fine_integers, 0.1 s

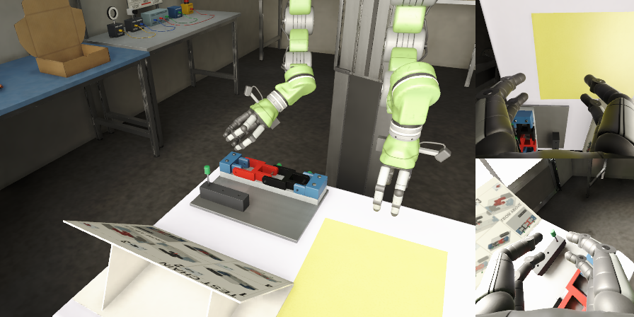R 540 -19 181, 78 -28 -56, -48 -84 -25, 36, tips 18 -26 147, 18 26 147, -18 25 146, -18 -25 146. L 441 419 176, 0 0 -100, 94 35 0, 92, tips 18 54 147, 18 -54 146, -18 -54 146, -18 54 147. Base. Camera 1131 742 701, -53 -67 -52, -77 64 -4
54044,-1920,18075,26187,-8755,14654,3599,1842,-2595,14670,1842,2603,14679,-1842,2506,14609,-1842,-2497,14637,44077,41893,17608,17939,25742,9,9225,1841,5408,14669,1842,-5417,14637,-1842,-5408,14627,-1842,5416,14709,0,0,0

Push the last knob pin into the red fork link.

57333,-2356,16663,25668,-5408,14764,3601,1842,-2658,14665,1842,2674,14674,-1842,2537,14616,-1842,-2508,14624,44065,41867,17615,17945,25750,18,9287,1841,5442,14665,1842,-5467,14711,-1842,-5460,14701,-1842,5446,14706,14,9,1
